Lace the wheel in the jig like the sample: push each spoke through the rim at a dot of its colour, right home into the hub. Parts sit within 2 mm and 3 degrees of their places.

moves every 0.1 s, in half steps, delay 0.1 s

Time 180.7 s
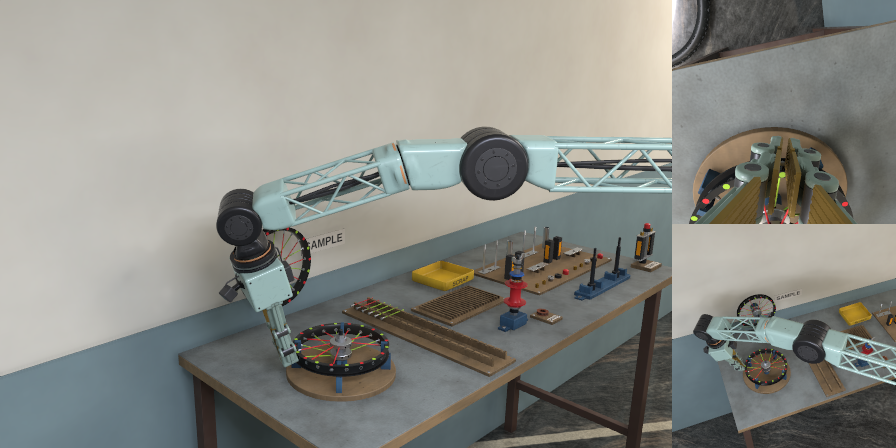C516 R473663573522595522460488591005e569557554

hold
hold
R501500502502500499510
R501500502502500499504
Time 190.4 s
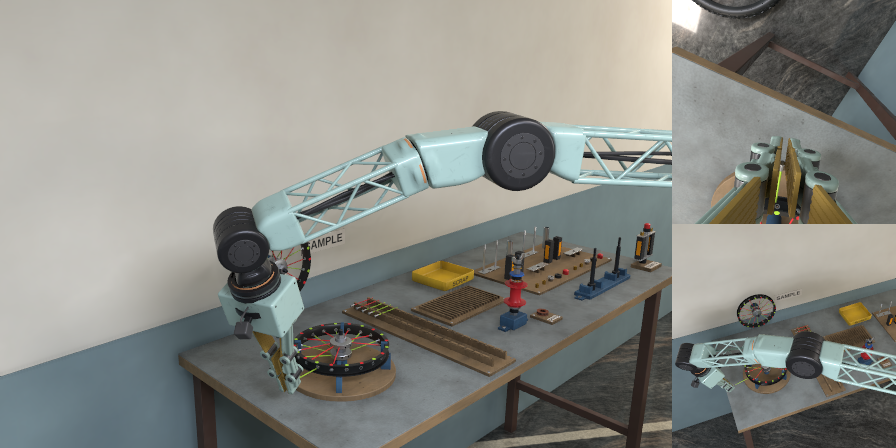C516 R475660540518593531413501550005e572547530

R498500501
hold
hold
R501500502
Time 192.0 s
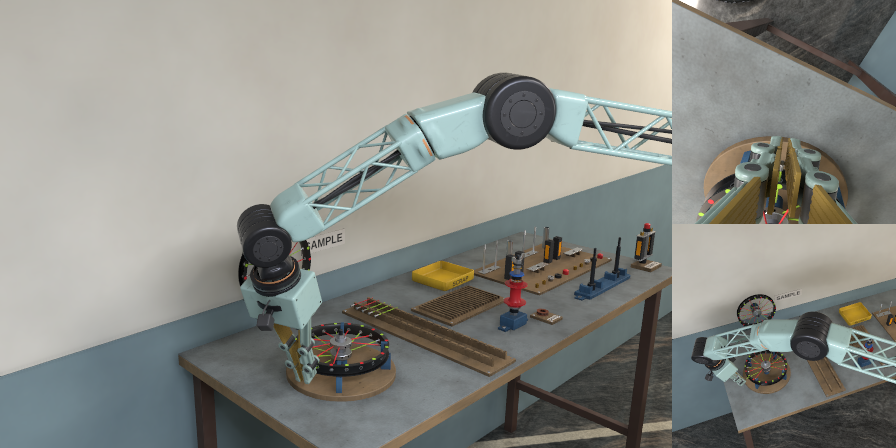C516 R483662554517593532413500549005e574531539

R509502514
R504502509
R504502509
R504502509
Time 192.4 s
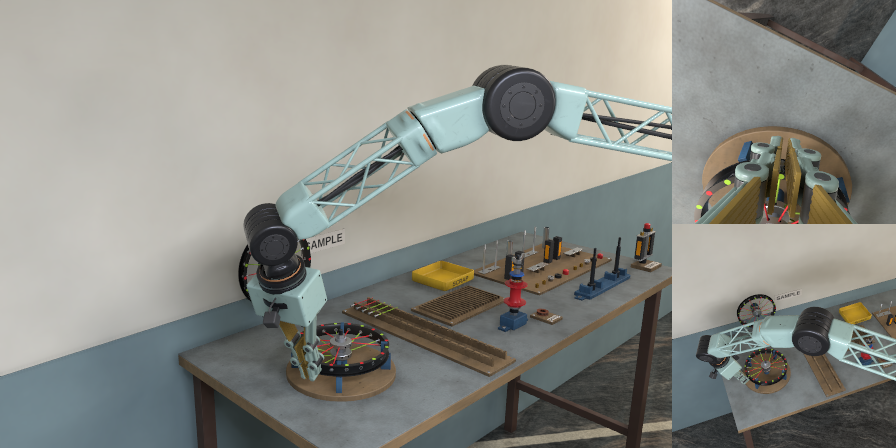C516 R485663558518593531413500549005e574528541

R504500509
R503500505
R501500502
hold
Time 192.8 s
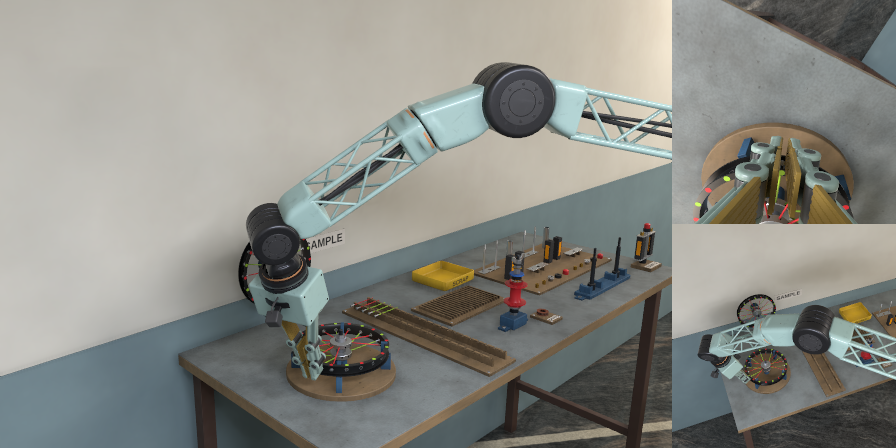C516 R486663559517593531413500549005e574527542

hold
R501500502500500500510
R501500502500500500504
hold
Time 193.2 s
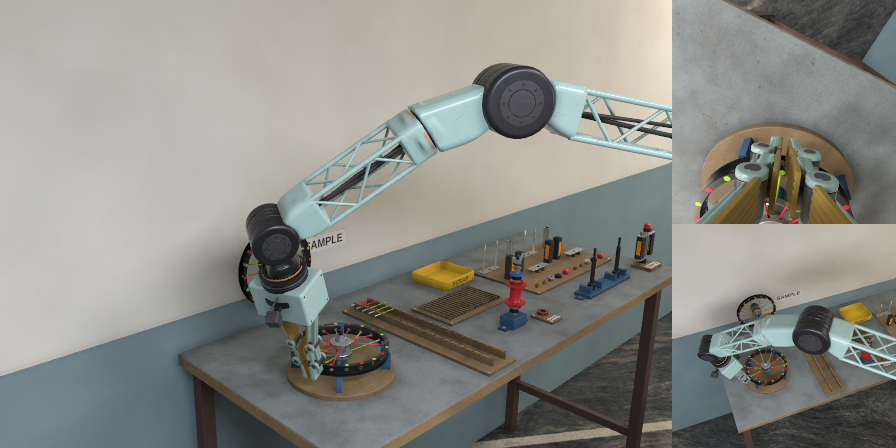C516 R486663559518593531413500549005e574527541

hold
R496498497
R494498492
R494498487
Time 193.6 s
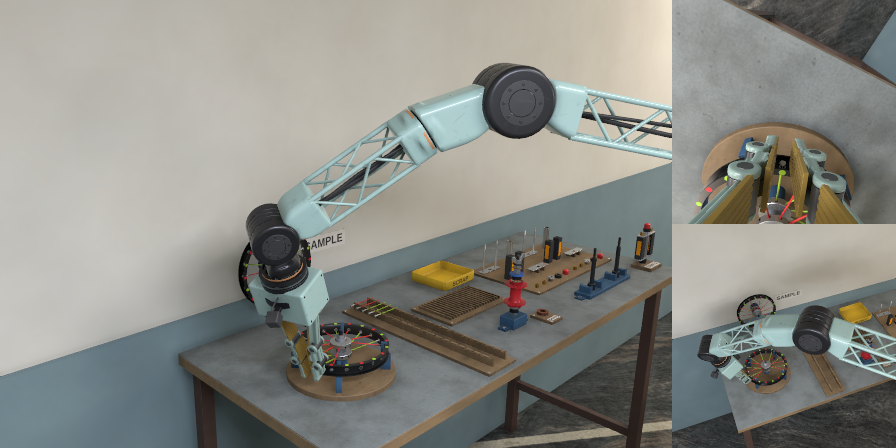C516 R486663559518593532413500549016e574527541

R497500493
hold
hold
R500500500500500500490
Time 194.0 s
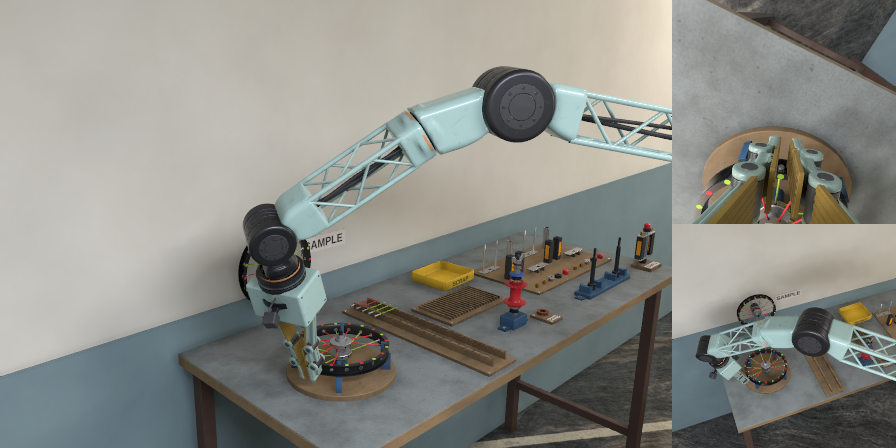C516 R485663558518593532413500549010e574529540

hold
hold
hold
hold
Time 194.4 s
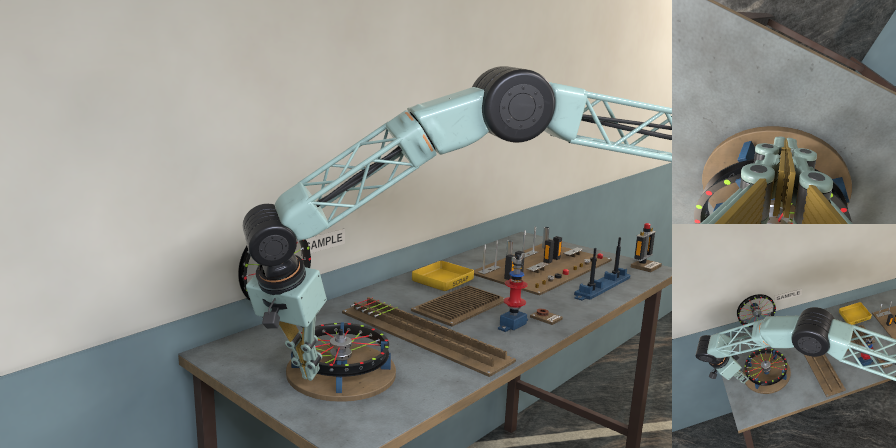C516 R485663558518593532413500549000e574529540

R503500505
R507502510
R507502510
R503502505
hold
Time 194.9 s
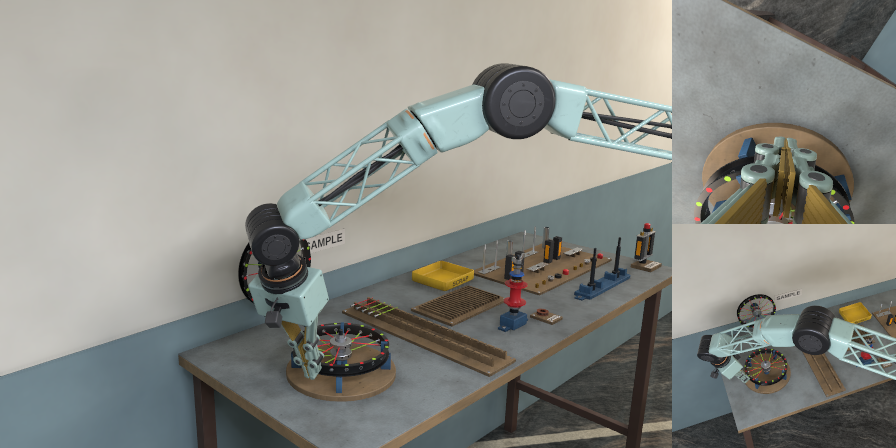C516 R486663559518593532413500549000e574527541

hold
R495494494
R491484491
R485470516
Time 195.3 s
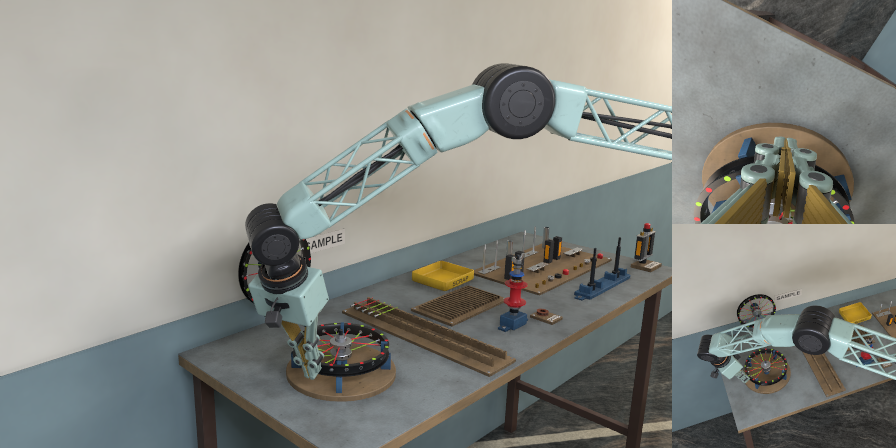C516 R486663559518593532413500549000e574528541

R486458553500502500510
R488454590502506499500
R492454608503510496500
R501464617505510496500
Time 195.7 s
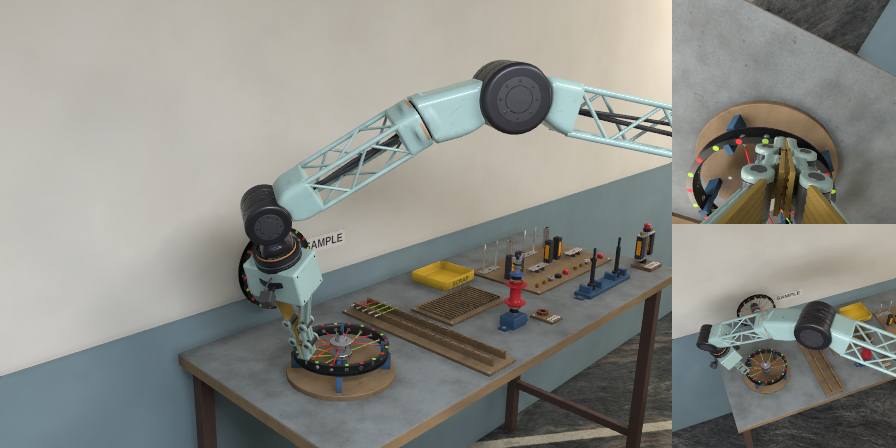C516 R483655569519593532414500551000e574526547

R514472625505512496500
R530484627507512497500
R543494626507512497500
R557506619507512497500
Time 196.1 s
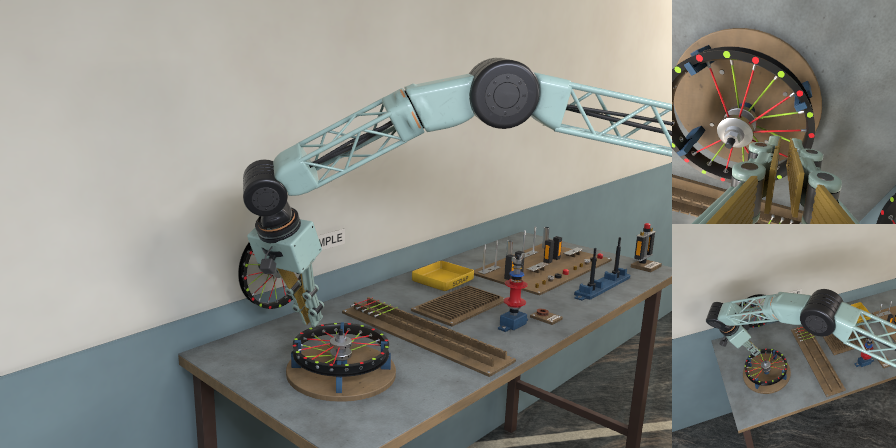C516 R486649595524592532419501558010e574525563

R565516615507512497500
R568530609506510495500
R569540602506510495500
R567548592506512495500
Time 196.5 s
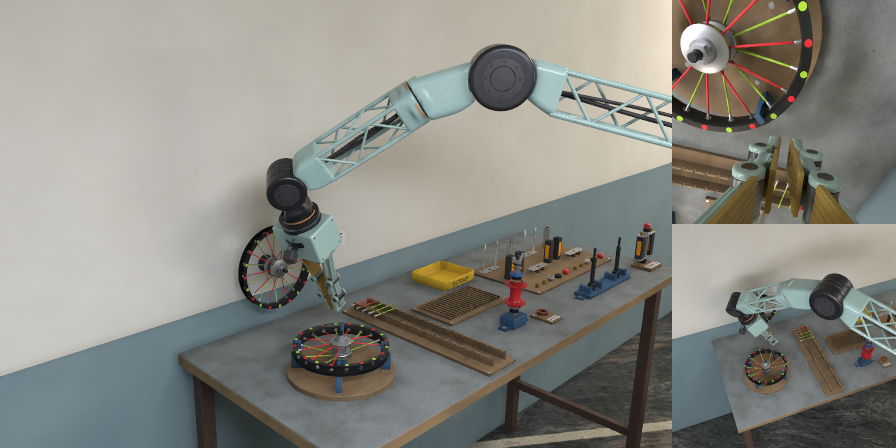C516 R499652620529590533424500565010e577520577

R562554579506512495500
R553554563506510495500
R544546550505508496500
R531534532
